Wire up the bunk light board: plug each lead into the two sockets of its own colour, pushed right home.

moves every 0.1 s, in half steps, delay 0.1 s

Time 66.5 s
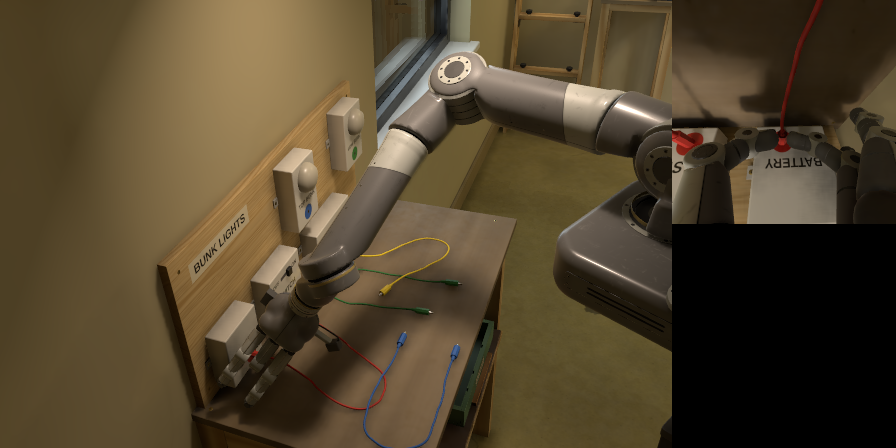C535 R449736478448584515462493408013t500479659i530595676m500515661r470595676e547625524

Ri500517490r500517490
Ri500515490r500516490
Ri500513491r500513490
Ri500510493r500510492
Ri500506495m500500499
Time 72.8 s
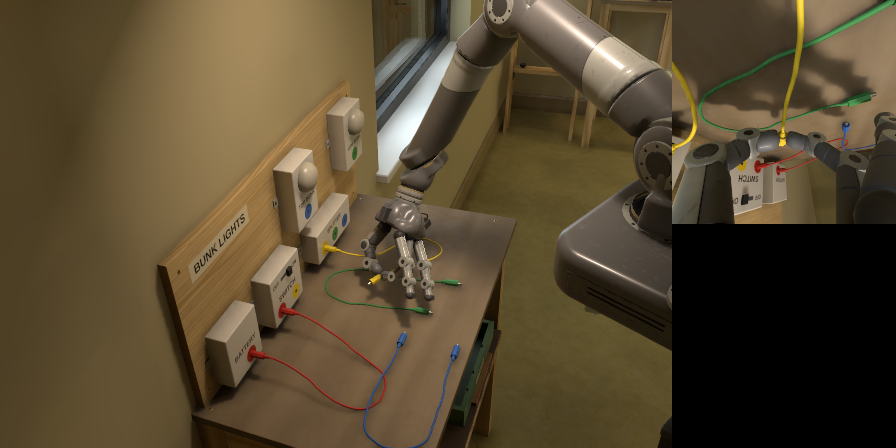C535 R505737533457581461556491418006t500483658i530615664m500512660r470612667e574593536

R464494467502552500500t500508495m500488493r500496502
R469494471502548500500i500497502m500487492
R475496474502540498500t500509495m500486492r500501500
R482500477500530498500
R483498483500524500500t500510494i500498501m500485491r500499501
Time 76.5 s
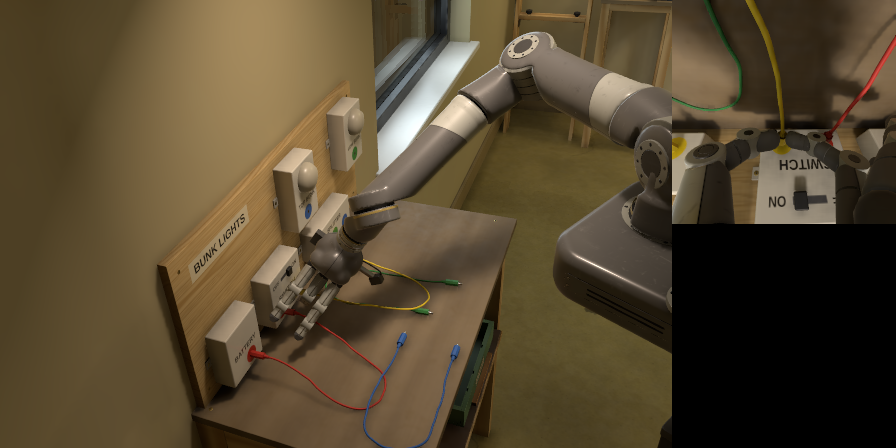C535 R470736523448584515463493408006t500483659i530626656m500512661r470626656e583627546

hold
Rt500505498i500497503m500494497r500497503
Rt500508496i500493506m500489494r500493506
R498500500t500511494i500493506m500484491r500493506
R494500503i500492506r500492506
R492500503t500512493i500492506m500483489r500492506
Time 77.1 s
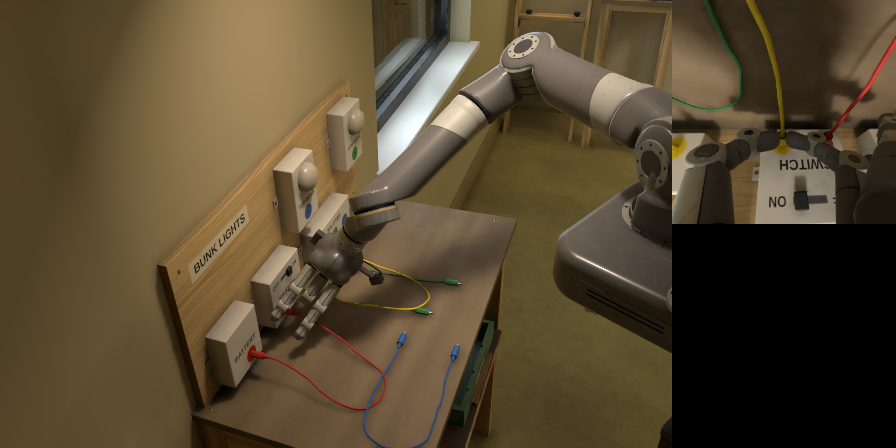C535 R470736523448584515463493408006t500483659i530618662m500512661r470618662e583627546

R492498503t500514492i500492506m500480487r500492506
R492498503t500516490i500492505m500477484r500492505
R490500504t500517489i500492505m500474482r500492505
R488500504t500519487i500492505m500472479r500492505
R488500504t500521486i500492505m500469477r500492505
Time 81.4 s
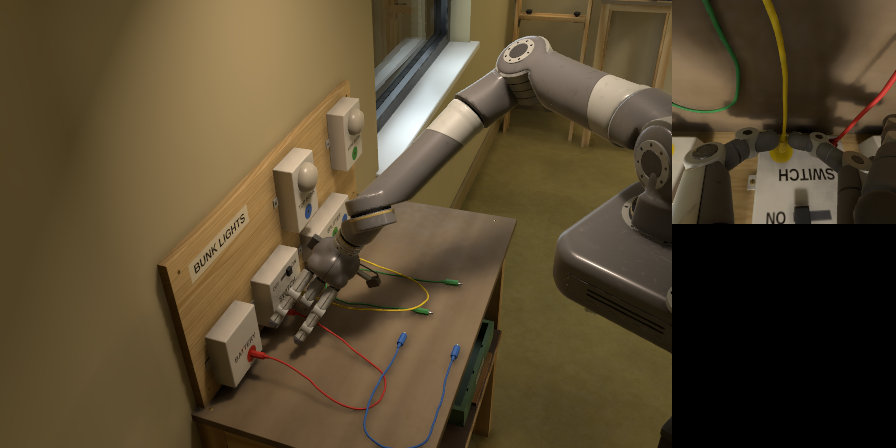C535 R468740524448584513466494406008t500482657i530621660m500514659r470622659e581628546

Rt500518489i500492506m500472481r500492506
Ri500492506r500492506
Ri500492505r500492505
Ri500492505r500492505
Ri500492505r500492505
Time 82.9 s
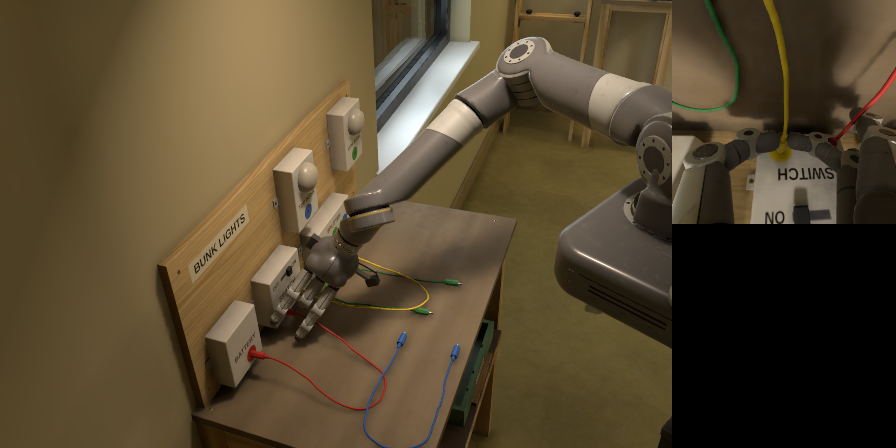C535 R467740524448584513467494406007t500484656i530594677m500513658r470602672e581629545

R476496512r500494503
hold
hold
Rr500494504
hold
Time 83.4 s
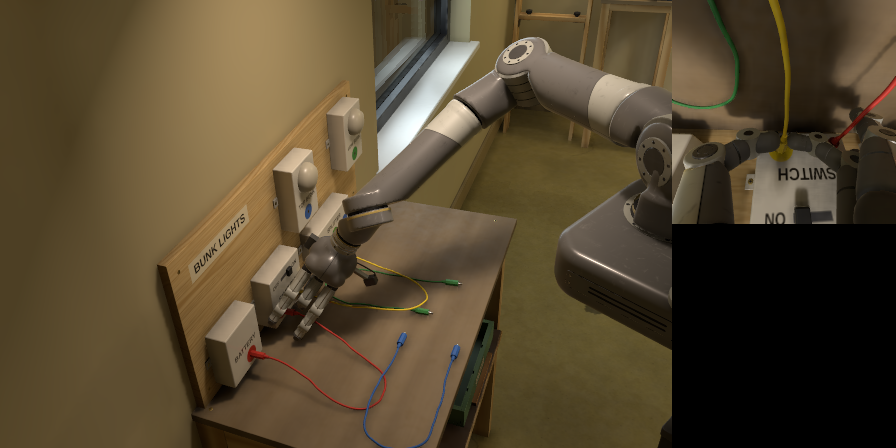C535 R466740524447584512468494405007t500484656i530594677m500513658r470604671e581629545

hold
R489496506r500491504
R496496503
R500498500
R502498500r500493504
hold
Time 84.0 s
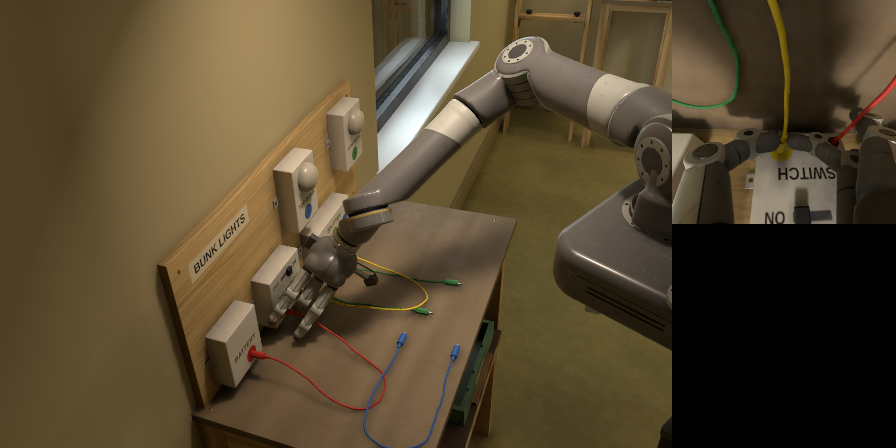C535 R466739524447584513468494405007t500483656i530594677m500513659r470604671e581629545

hold
Rt500509495m500484491r500497502
Rt500500499m500499500r500499500
Rt500499500m500501500r500499500
Rt500498500m500502500r500499500
Rt500497499m500503499
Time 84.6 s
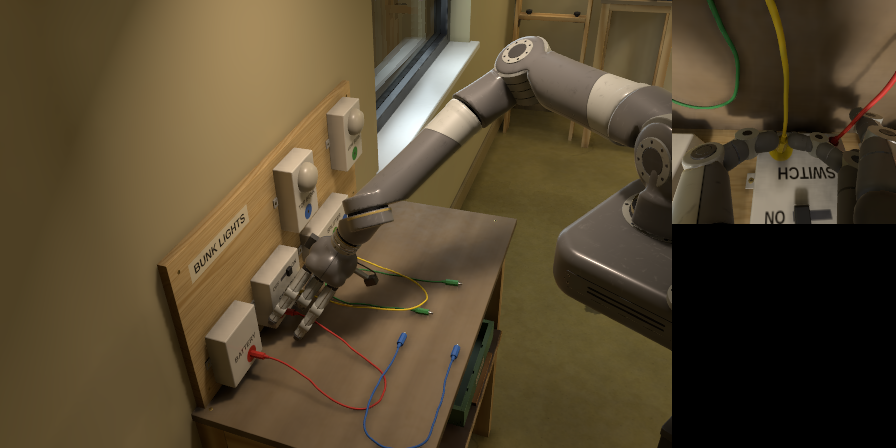C535 R467739524448584513467494406011t500481657i530594677m500516660r470605670e581628545

Rt500494501i500509496m500506500r500503498
Rt500494500i500517491m500506500r500513492
Rt500497501i500517490r500513492
Ri500514490r500512492
Ri500513490r500508494
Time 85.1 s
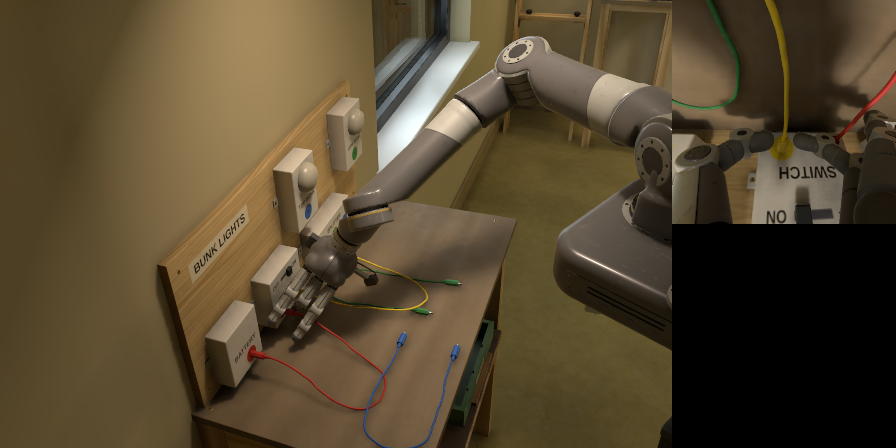C535 R467739525448584513466494406023t500476657i530612667m500522659r470619662e581629545

Ri500511491m500500501
Ri500508494r500503498
hold
hold
R510488498500502500500r500501499
R523470494500504500500
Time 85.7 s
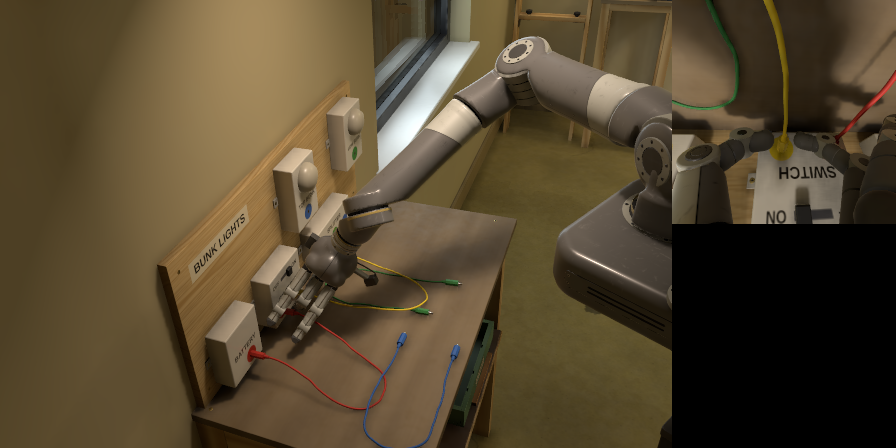C535 R467739524448584513466494406023t500476658i530624657m500522660r470624658e582628546

R549462488500518500500i500500499
R576468483500540500500r500502498
R592476481500556502500i500501499
R596480480500562502500
R596484482500564500500e476466490
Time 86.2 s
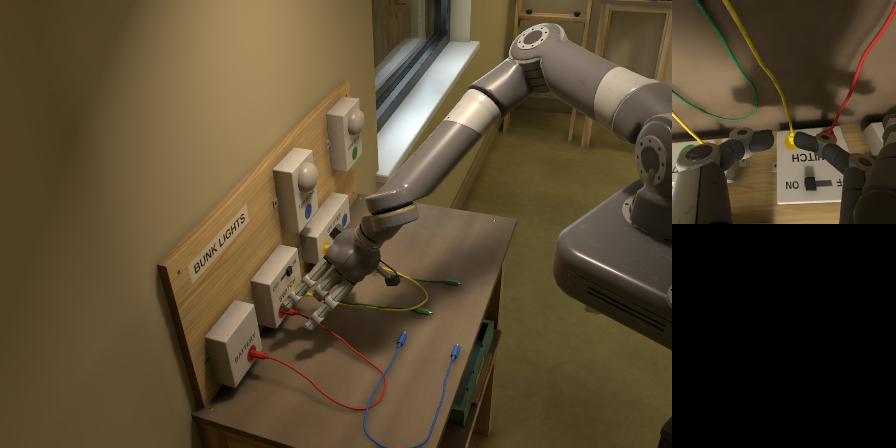C535 R485731521454584529438493422023t500476658i530625656m500522660r470623659e589623548

R595486484502564500500e448436478
R587488488502564500500e432426467
R580492493502566498500e426430459
R575494498502566498500e432440458
R569494503502566498500e443450461
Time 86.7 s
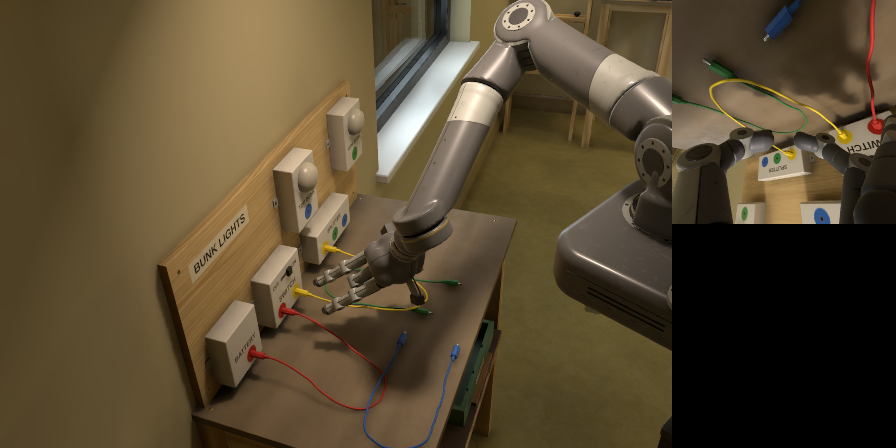C535 R510727518478583551404492472023t500476658i530625657m500522660r470623659e574606540

R564496506502566498500e464478476
R557498511502564498500e485508492
R553500512502564498500e499522506
R553502514502564498500
R551502514502564500500
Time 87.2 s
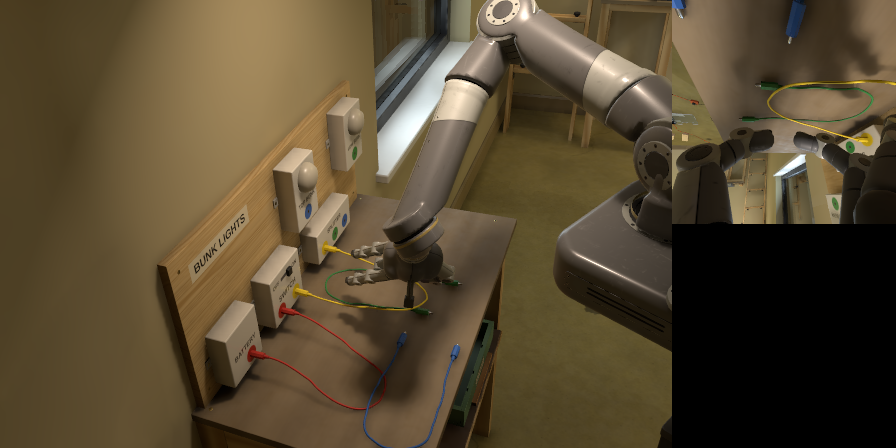C535 R527726521512583555406492532023t500476658i530625657m500522660r470623659e571607539

R549502514502564500500
R551502516502564498500e530528519
R551502514500562498500e540532524
R549502514500562498500e544528523
R551502514502562498500e548526522
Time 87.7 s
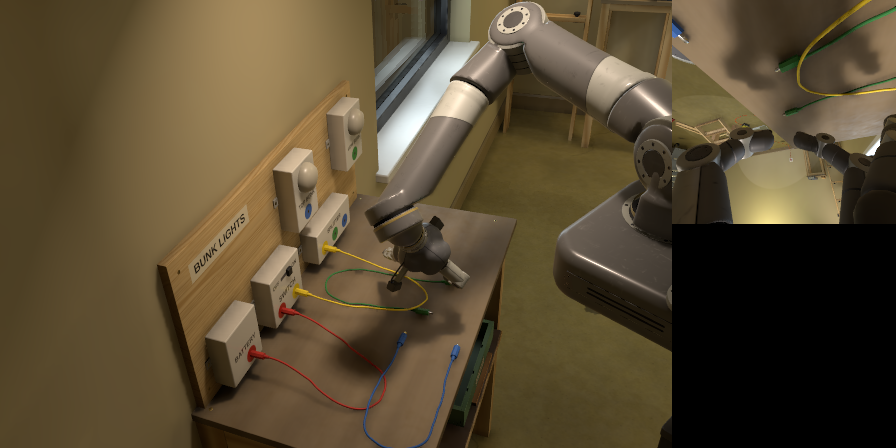C535 R542727524542582539442492581023t500476658i530625657m500522660r470623659e580614544

R547504517502562498500e552528522
R540506522502562498500e560530523
R518514536500562500500
R487524555500560498500
R464534565500554498500
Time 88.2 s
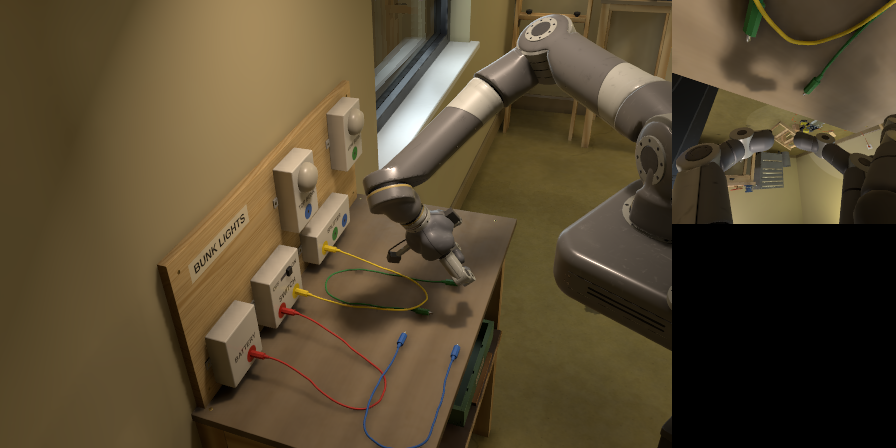C535 R551729531558581508498491600023t500476658i530625657m500522660r470623659e592624549

R455542560502542500500e477552494
R467542544502526500500e476546492
R489538520e491536495
R501528504502502502500e498520498
R502514500e502508500
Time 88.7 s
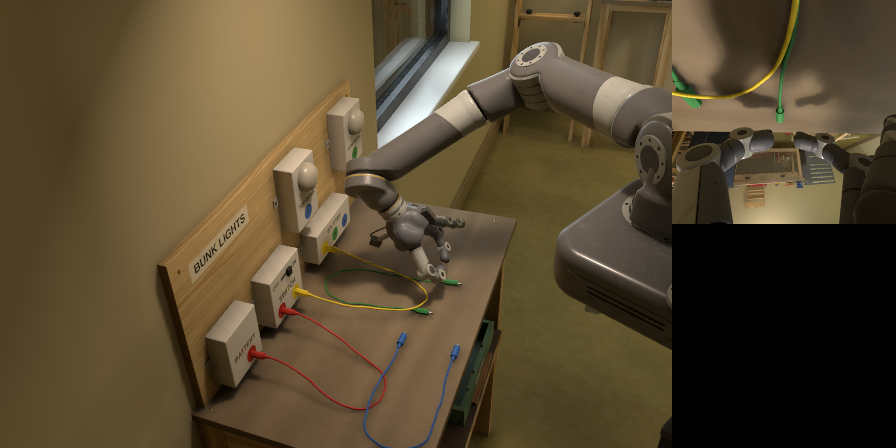C535 R544740542559580491526491596023t500476658i530625657m500522660r470623659e588634548

hold
hold
R500500498500498500500
hold
hold
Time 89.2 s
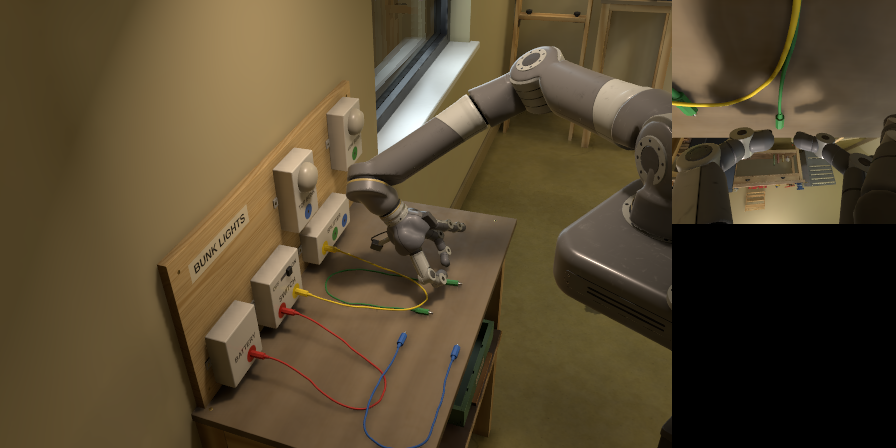C535 R544741542559581492526491596023t500476658i530625657m500522660r470623659e588634547

R502512500500498500500
R504524497
R503528495500498500500
R502524498
R500518500
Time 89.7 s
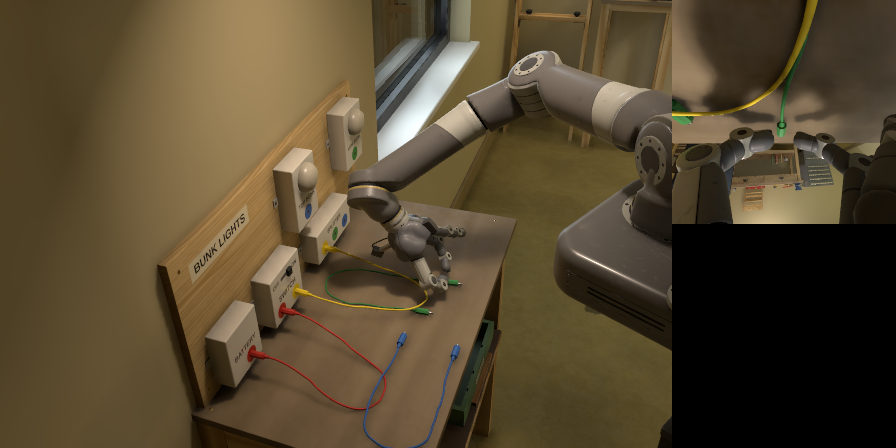C535 R545746541559580493524491597023t500476658i530625657m500522660r470623659e587638547

R500512502
R500508500
hold
hold
hold
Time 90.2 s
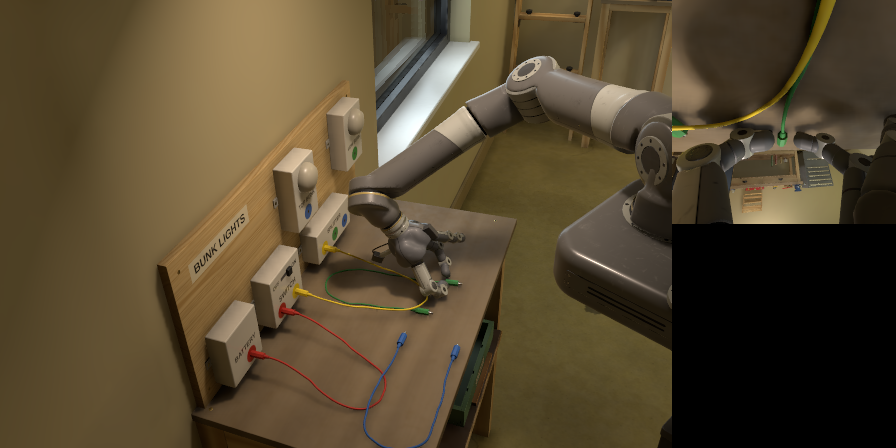C535 R545748541559581493524491597023t500476657i530625657m500522660r470623659e587639547

Rt500499501
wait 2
Rt500504501m500495500r500502498
hold
Rt500504500m500495499
Rt500504500m500494500
Rm500495500
Rt500503500m500495500
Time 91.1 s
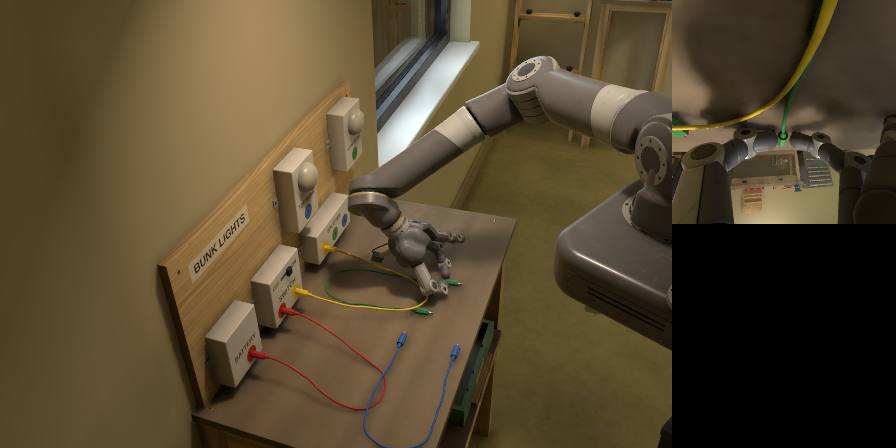C535 R544748541559581493524491597011t500481658i530625657m500515660r470622659e587639547

Rt500504500m500495500
Rt500504500m500498500
Rt500502498i500498502m500495497r500501499
Ri500496504
Rr500499500e494494499
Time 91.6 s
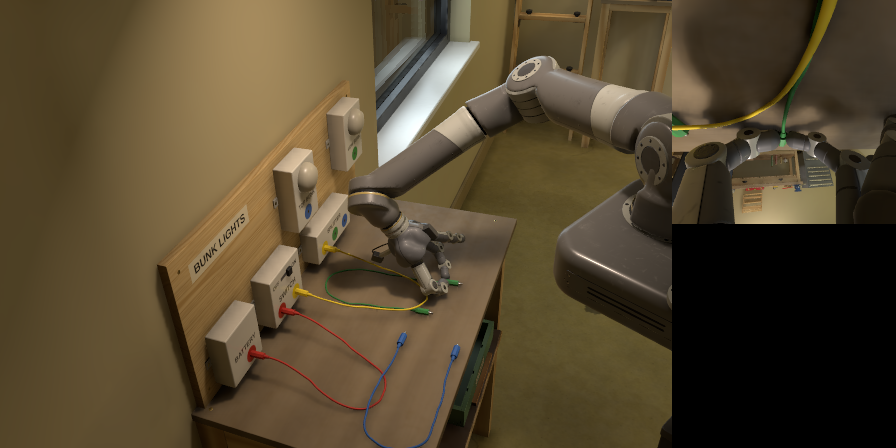C535 R544748541559581493524491597007t500483658i530625657m500513661r470622660e587639547

Rt500503498m500493496e481470497
Rt500504498i500497503r500500499e471458495
Rt500505498i500496503m500492496r500502499e466454491
Ri500496504m500491496
Rt500506498m500491495r500502498
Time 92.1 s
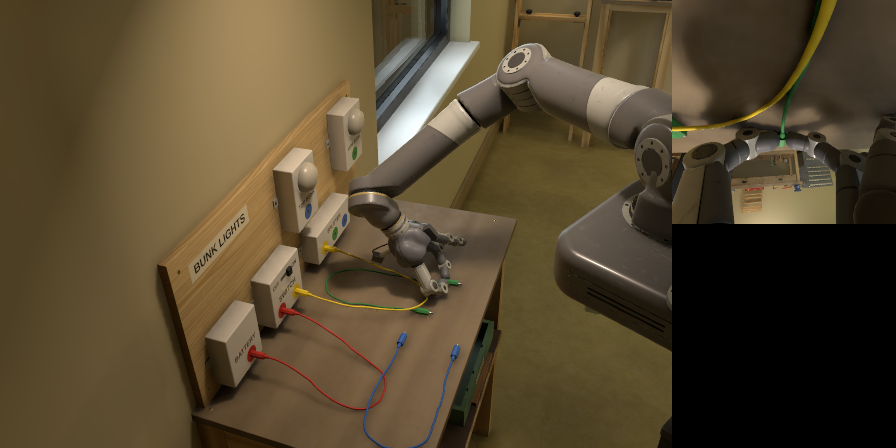C535 R545748541559581494524490596007t500482658i530621660m500512660r470617664e580630545

R502502498t500506497m500490494
Rt500507497i500497503m500489494r500498502
Ri500496504m500488493r500496503
Rt500508496m500487493
Rr500499501
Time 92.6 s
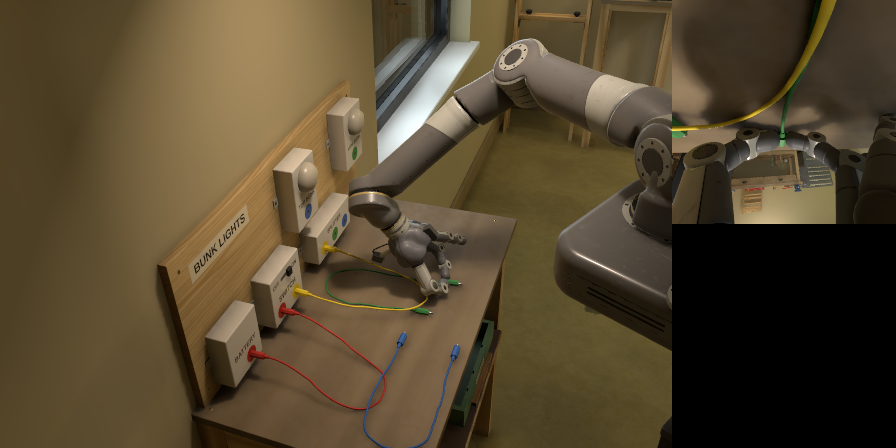C535 R545748541559581494524490596006t500482658i530621660m500512660r470616664e580630545

Ri500495504m500486492r500498501
Rt500509495i500494505m500485491r500499501
Re421424462
Rt500510494m500484490r500499501e419418461
Ri500495504m500483489r500501499e329356398
Re287368336
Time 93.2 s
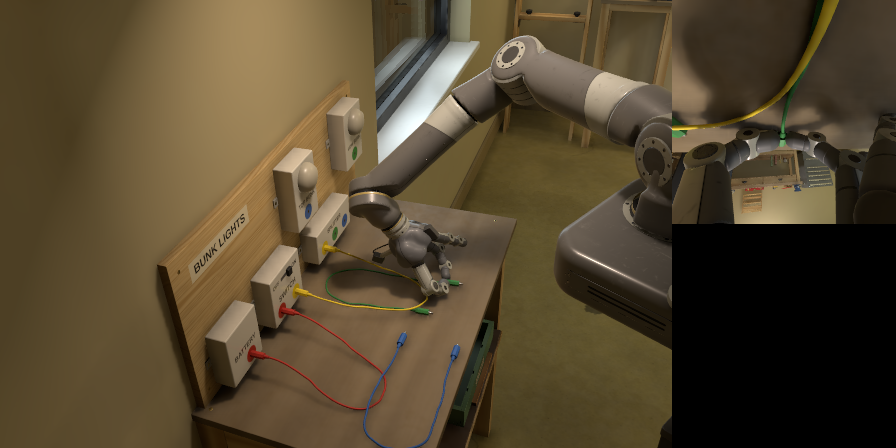C535 R545748541560580494523490597006t500483658i530620661m500512661r470613667e568618539

R493498507499502504500t500510495i500492506m500480488e320408339
Re362442363
R490498516t500510496i500492507m500478487r500503498e401472391
Re432496420
Rt500513493i500492506m500479487r500502498e456508444
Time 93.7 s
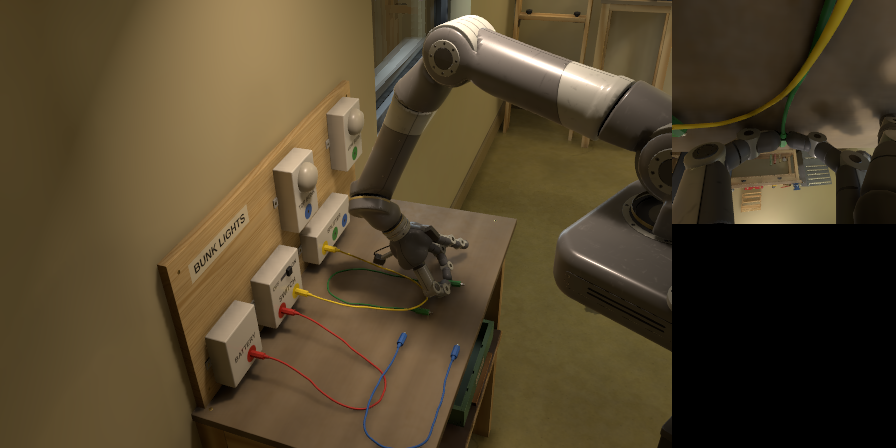C535 R545748541558581495524489596006t500483658i530620661m500512661r470612667e539606511

Re466512455
Rt500514491m500478486e469516457
Rt500514491i500492506m500477485r500495503e471520458
Rt500515490r500493504e470524454
Rm500476484r500493505e472526452
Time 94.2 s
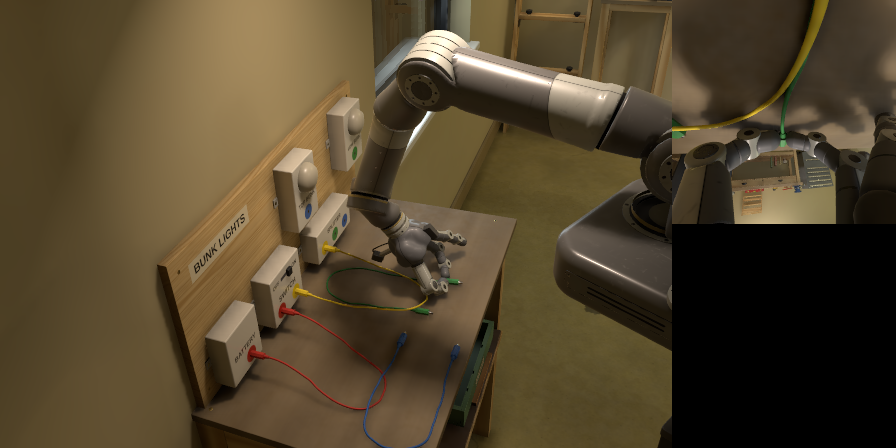C535 R544748542558581495524489596006t500483658i530618663m500512661r470611668e530609497

R503502495m500475484r500493504e477526457
R503486495e488506474
R503468495t500517489i500492506m500474482r500497501e500478490
R498454500498486498500t500517488i500493505r500496502
R491454506504470499500t500515490i500494504m500477485r500494503
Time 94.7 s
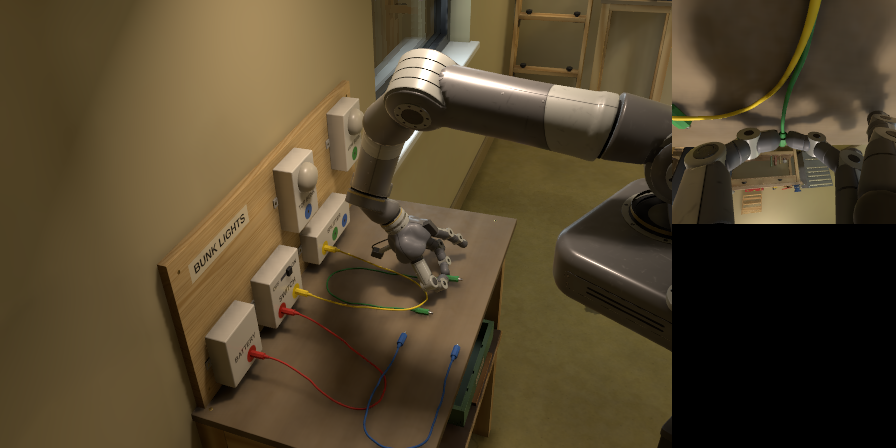C535 R544743542558581495523490597006t500483658i530610669m500512661r470602673e527607488

R481468509508454499500t500513491i500496502m500479487r500493503
R476486514510444498500t500512492i500497501m500482489r500494503
R475496518512442502500t500514491i500497501m500479487r500497501
R476498516511440504500t500515489i500495503m500476484
R476496514511440504500t500517488i500494503m500474482
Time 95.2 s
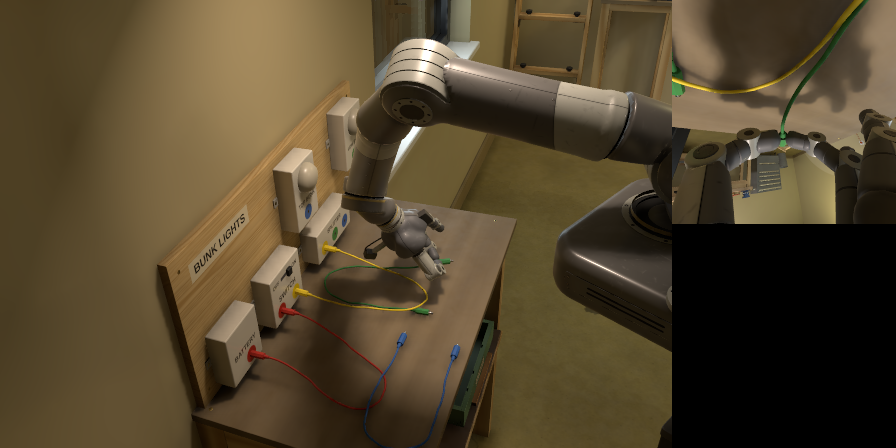C535 R538737546552581528476481595006t500483658i530603672m500512661r470594676e523601471

R476496516511440506500t500519486m500471479
R476496516511440506500m500470478
R477496518510440509500i500497501
R478498516508438511500i500497501
R478498516508438511500
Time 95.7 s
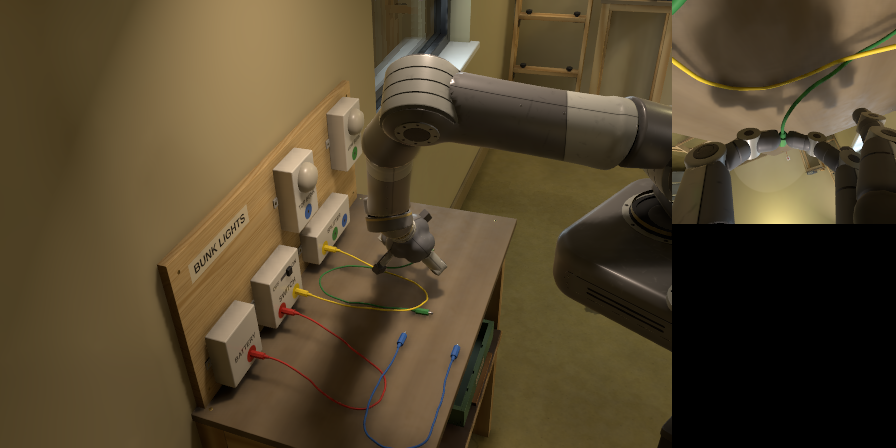C535 R531736552521579557430471565006t500483658i530596676m500512661r470594676e522602452

R478496516506442511500
R478496516504442512500e493548469
R478498516502440512500e493536509
R479498518502440512500e494520550
R479496522502440514500e494516574
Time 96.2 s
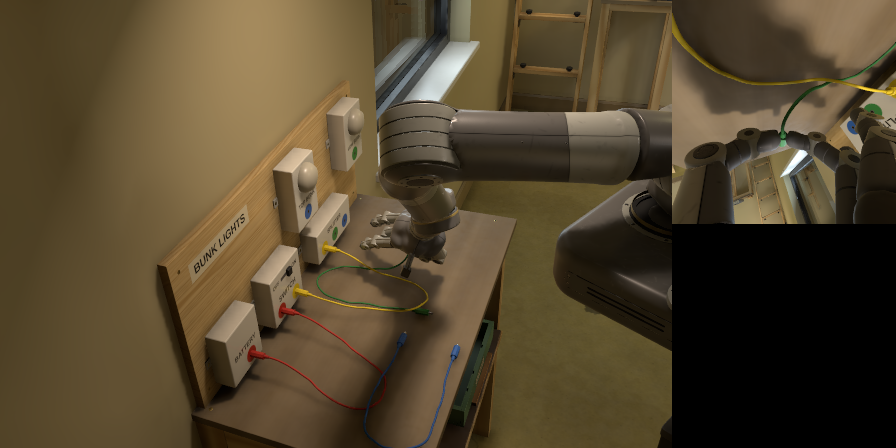C535 R523735556478577560410461517006t500483658i530595676m500512661r470594676e520611449

R477496522498440514500e496520588
R479498520496440513500
R479498518496438513500
R479498518494438513500
R479498520492438511500e526520619
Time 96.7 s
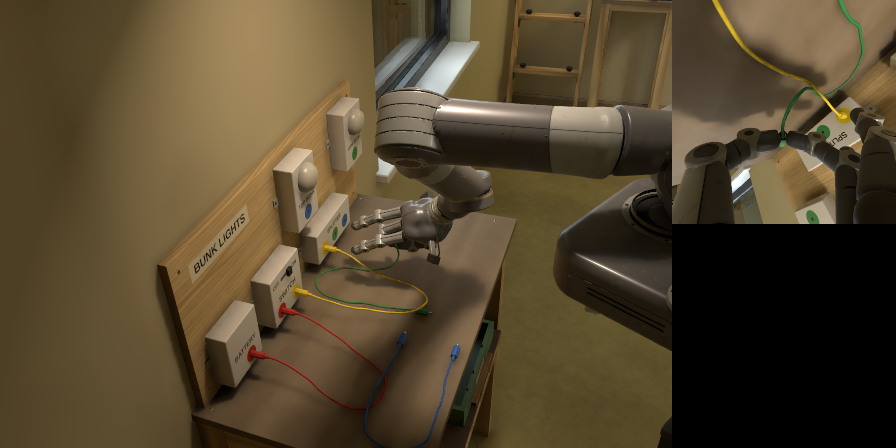C535 R515733560441573535419451467006t500483658i530595676m500512661r470594676e521616476

R479498522489440510500e530524609
R479498520489440510500e538524607
R479498520489440508500t500520485m500470479e541528599
R479498520489440506500e543532590
R469508523491450506500e541538578
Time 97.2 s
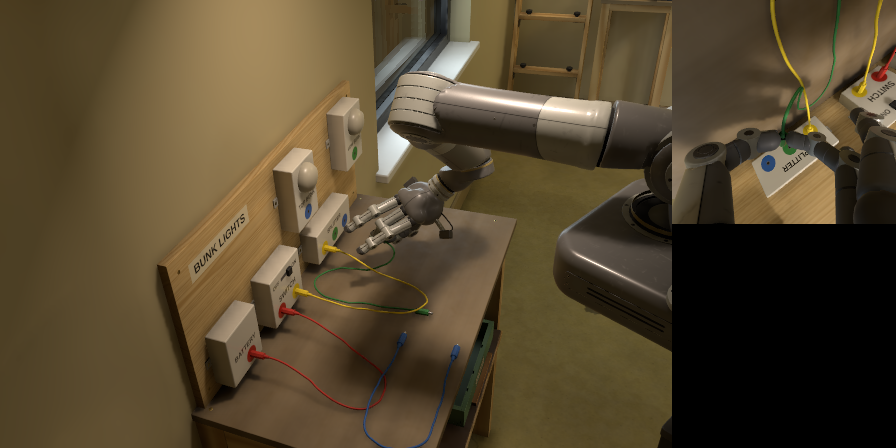C535 R508732564428569490453441434006t500484658i530595676m500513662r470594676e531623502

R458518527492464503500
R457520523494480501500t500519486i500499500m500471480
R466518516498492500500
R481512507t500520485m500470479
Rt500519486m500471480
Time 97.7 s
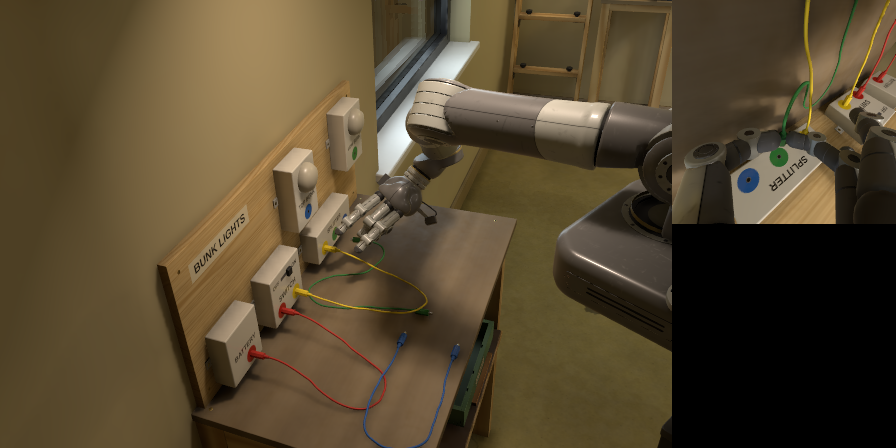C535 R499737569432566469472437428006t500484658i530594676m500513662r470594676e537632511

Rt500516488i500498501m500476484r500498501
Rt500513491i500494503m500481489r500494503
Rt500510492i500496502m500486492r500495502
Ri500499500r500499500
Rt500510493i500503499r500503499
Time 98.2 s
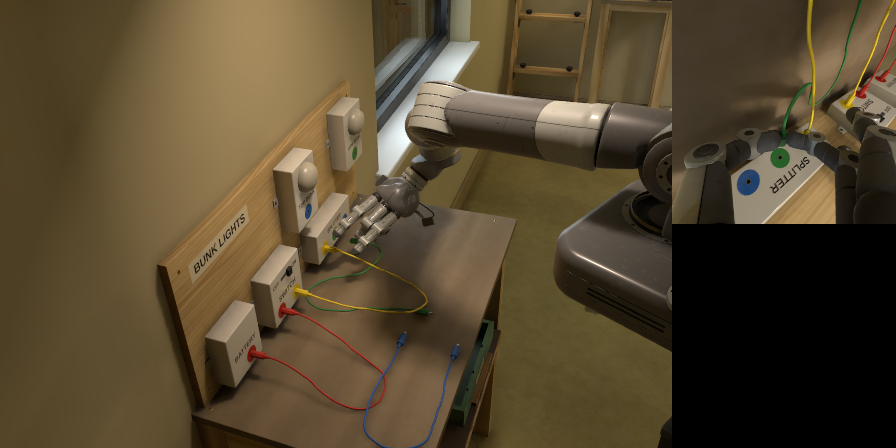C535 R498737569431566470471437428006t500484657i530590678m500513662r470589678e537632511

hold
hold
R486494512500494502500i500502499r500502499
R473488523500490502500
R469490523500492500500
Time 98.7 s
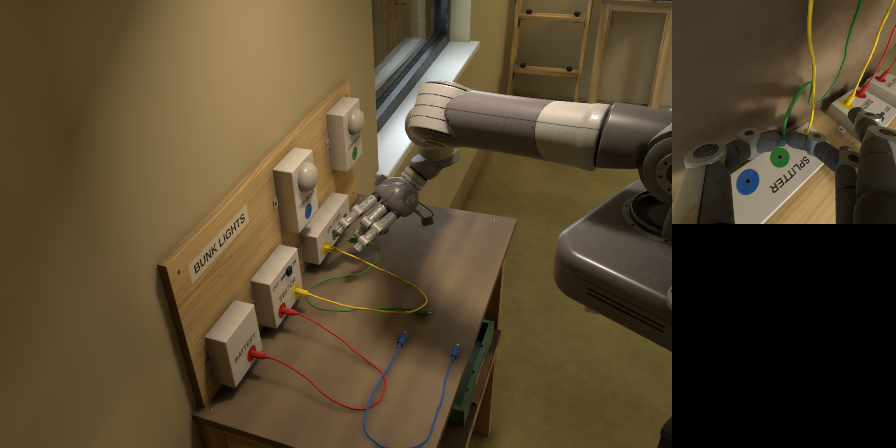C535 R497736570432566469473437427006t500484657i530593677m500513662r470593677e538632512

R472494517500496500500
R479498509
R489500506
R494500503
R492498503t500511492m500484491
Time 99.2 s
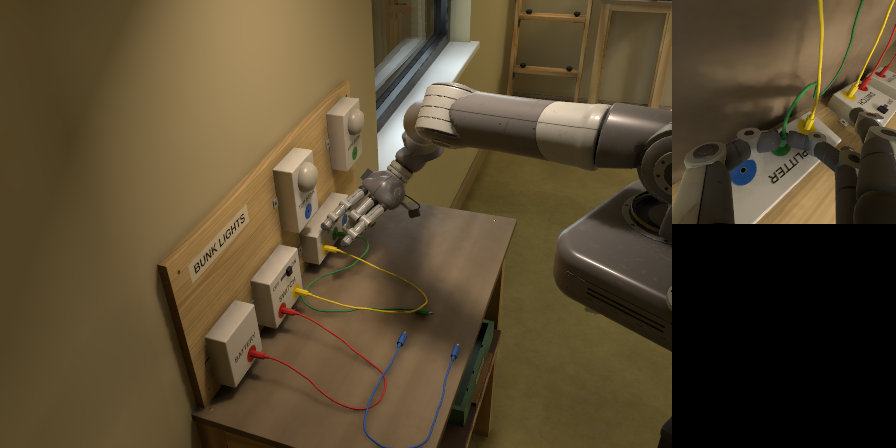C535 R491735574433566466476437426006t500484657i530594676m500513662r470594676e541634516

R490498504t500513491m500481489
R490498504t500515490m500478487
R488500504t500516488m500475484
R488500502t500518487m500473482e497510494
R488498502t500519485m500470479e497508494
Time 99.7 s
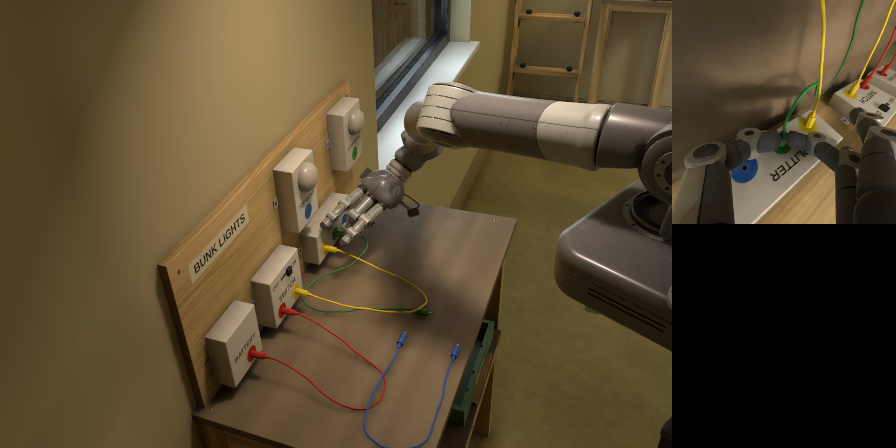C535 R490735575433566466476437426006t500484657i530594676m500513662r470594676e541635516

R486498502
hold
Rt500519486
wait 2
R484500503
R483500505
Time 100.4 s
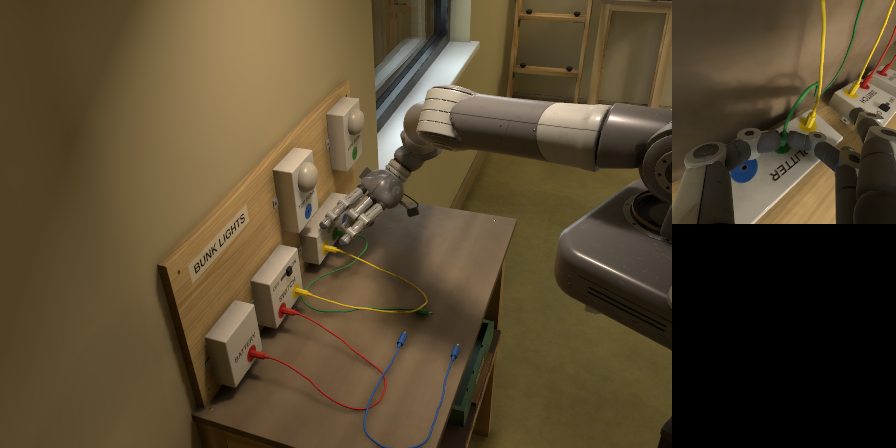C535 R490735575433566466476437426006t500484657i530594676m500513662r470594676e541636515

hold
R481500505t500517489m500468475
hold
R479500506
R477500506
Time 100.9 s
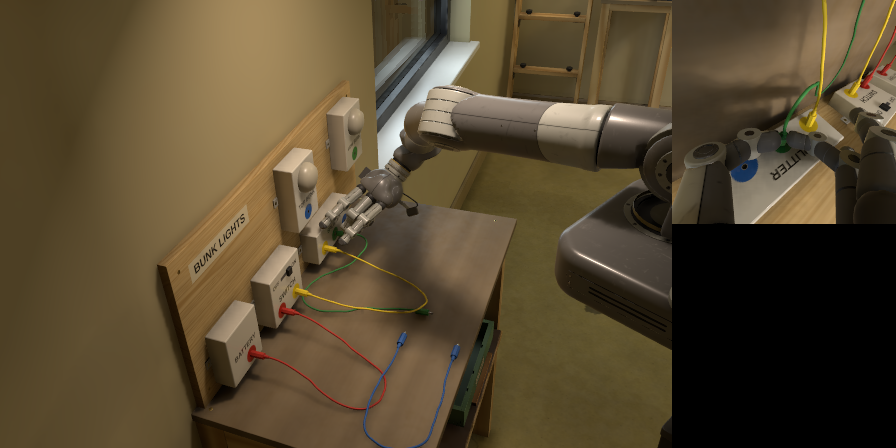C535 R490735575433566466476437426006t500484657i530594676m500513662r470594676e541636516

hold
R484502501
hold
hold
R494498501
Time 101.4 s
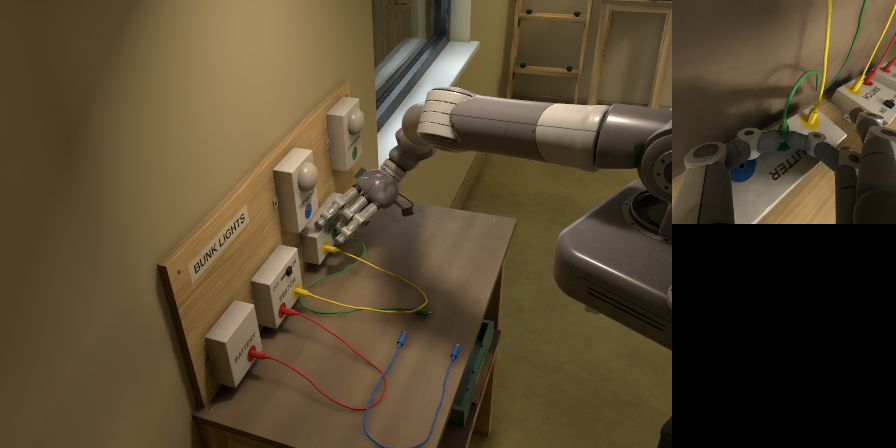C535 R487735576433566466476437426006t500484658i530594676m500513662r470594676e541637516

hold
hold
R498498500t500514491m500475483
R500498498t500505497m500491495
R500500498t500499500m500501500
R502502498t500498500m500502500
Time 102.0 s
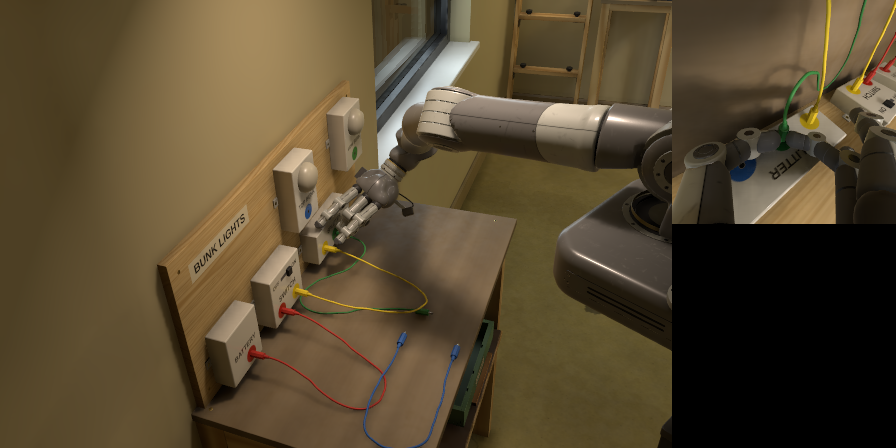C535 R487735576433566466476437426006t500483658i530594676m500512662r470594676e541636516

R503508493t500496500m500504500
R504512489t500494500i500506497m500508500r500506497
R504514489t500493500i500516491m500509499r500516491
R505510491t500495500i500517491m500506499r500517491
R503506495i500516490m500503499r500516490
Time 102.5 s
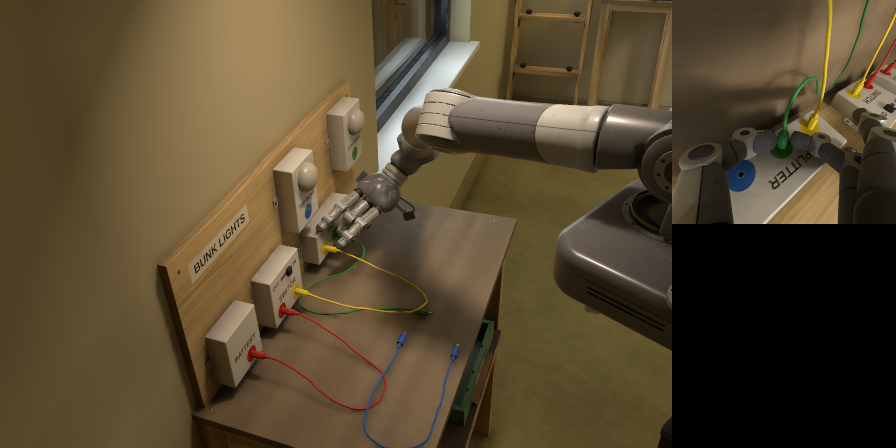C535 R488737573433566466476437426021t500477658i530604671m500521661r470604671e540637515

Ri500513491r500514490
Ri500512491r500512491
Ri500509493
Rt500505501m500495500r500504496
R500498498i500502498
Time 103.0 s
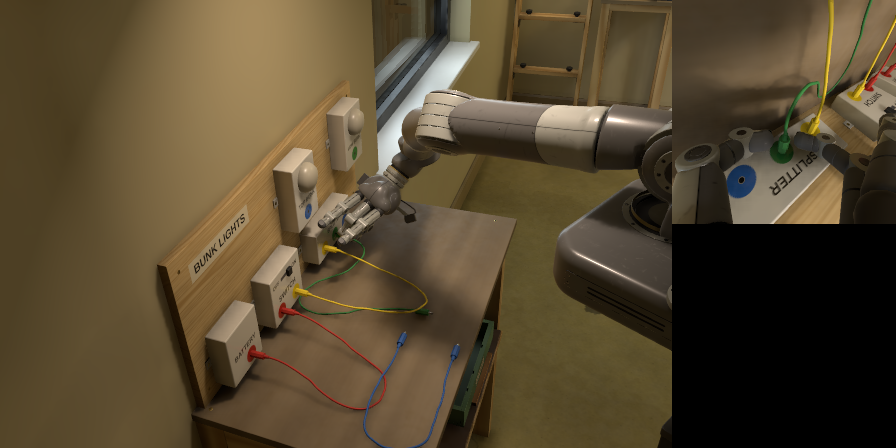C535 R489738573433566466476437426024t500475658i530623658m500522660r470624658e540637515

Rt500505500m500495499
R500498498t500504500m500494500
Rt500503500m500495500
Rt500503500m500495500
Rt500502498i500499501m500494497r500505496
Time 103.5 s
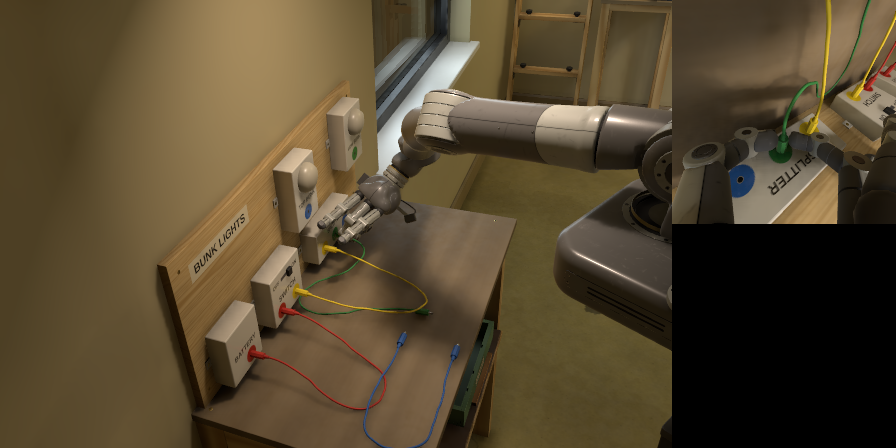C535 R489737573433566466476437426011t500481659i530624657m500515661r470619662e540637514

Rt500509493i500494505m500484489r500502498
Rt500516489i500493506m500474481r500498502
Rt500517488i500492506m500473480r500493505
R500500500t500518489i500492506m500472481r500493505
Rt500518490i500492506r500493505
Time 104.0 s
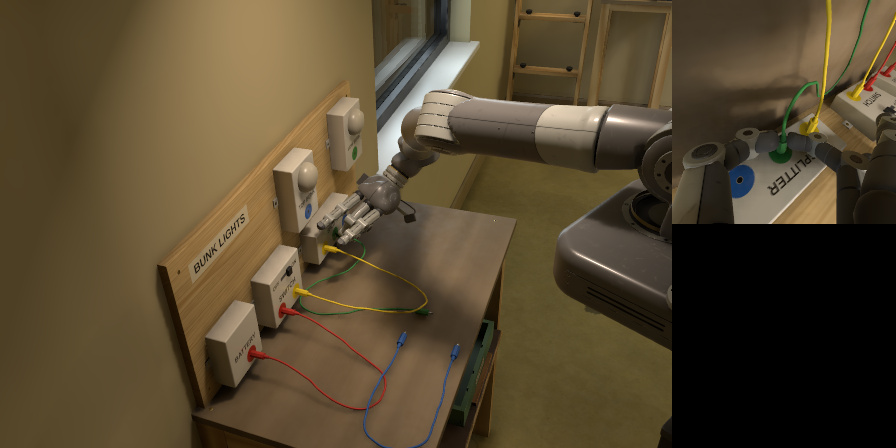C535 R488737573433566466476437426007t500483656i530617663m500513659r470615665e540637514

R500498502i500492505r500492505
R499496504t500517490i500492505r500492505
R493496505i500492505r500493504
R487496506i500492505r500494504
R483496507i500492504r500495503
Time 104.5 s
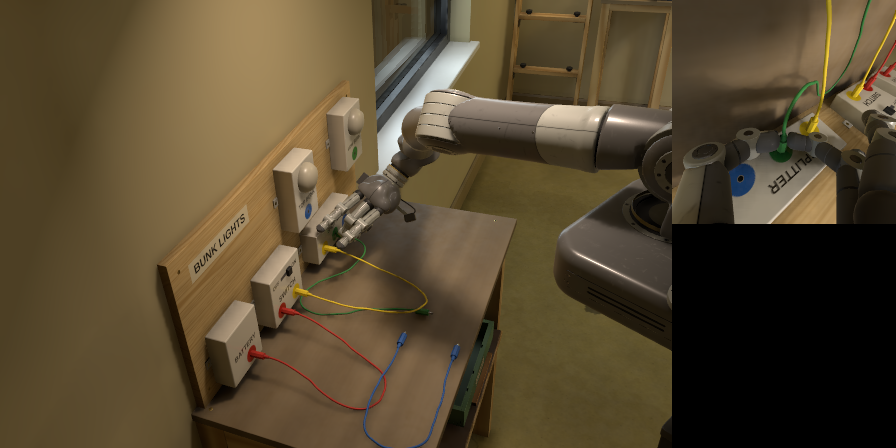C535 R488737573433566466476437426007t500483656i530606671m500513659r470605672e540637515

R477498510
R475498510i500495502r500499500
R475496510
Ri500497501r500499500
Rr500497501
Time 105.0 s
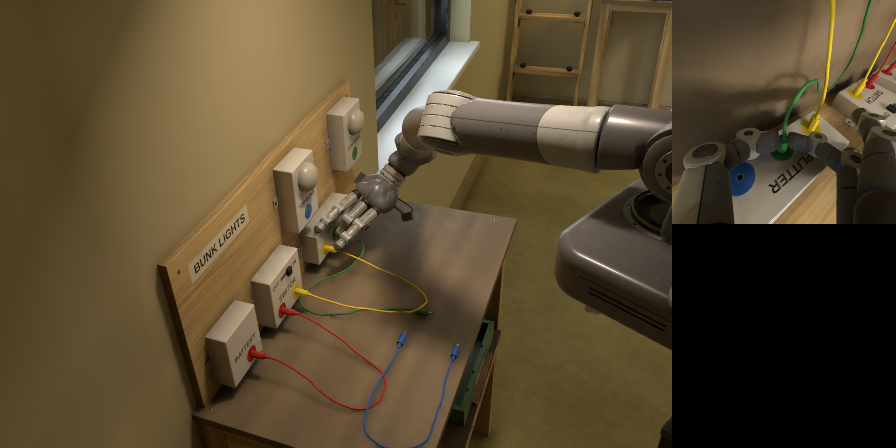C535 R487737574433566466476437426007t500484656i530596675m500513659r470600674e541638515

hold
Rr500496501
R483496507
R488496504
R496496501
R500498500
R502498498
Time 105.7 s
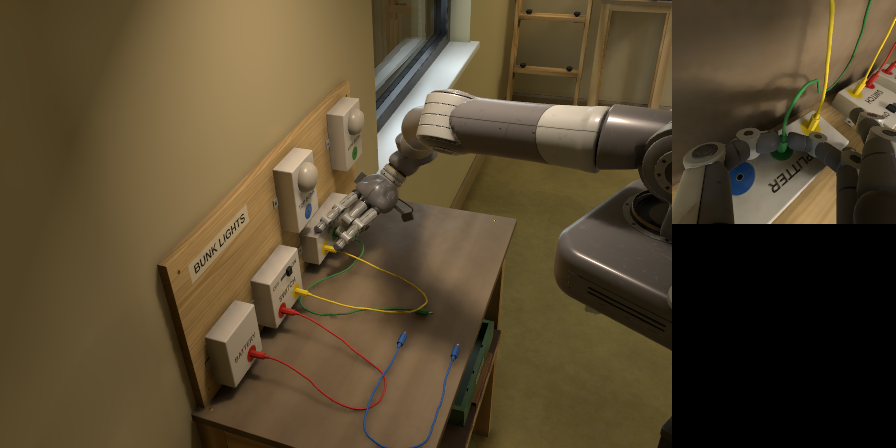C535 R487737574433566466476437426007t500483656i530594676m500513659r470596675e540637515

hold
hold
Rt500513492m500478486r500499501
Rt500505498m500491496
Rt500499500m500500501r500500499
Rt500498500m500502500r500500499
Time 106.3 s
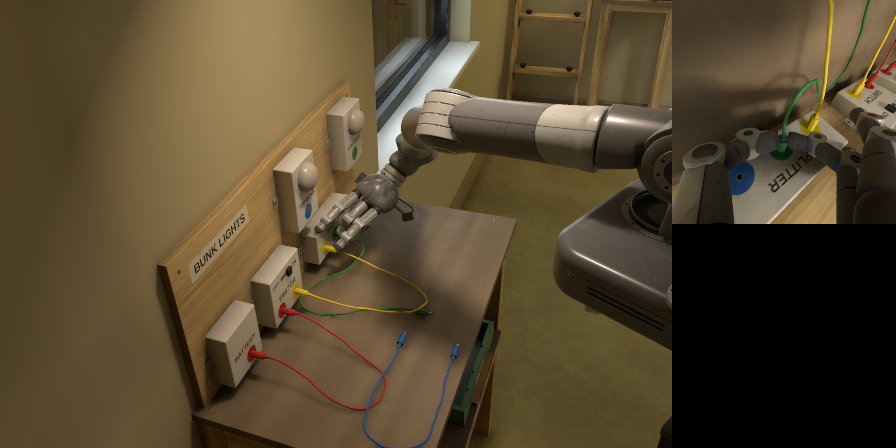C535 R487737574433566466476437426008t500482657i530594676m500513660r470596676e540637515

Rt500497499m500503499
Rt500497499m500503499r500501500
R500500500t500494501i500514493m500507500r500514493
Ri500520489r500516492
Rt500498501r500520488
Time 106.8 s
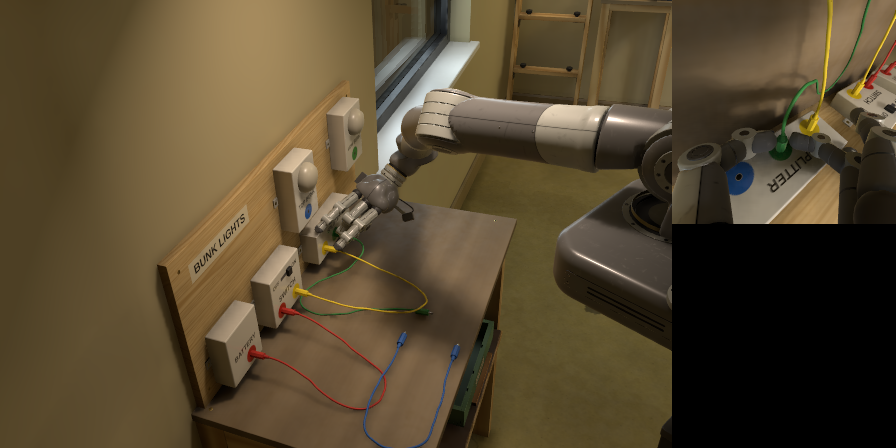C535 R487737574433566466476437426019t500477657i530602673m500519659r470603672e540637515

Ri500515490
Ri500511491r500511491
Ri500509493r500507494
Rr500505496
Ri500503498r500503498
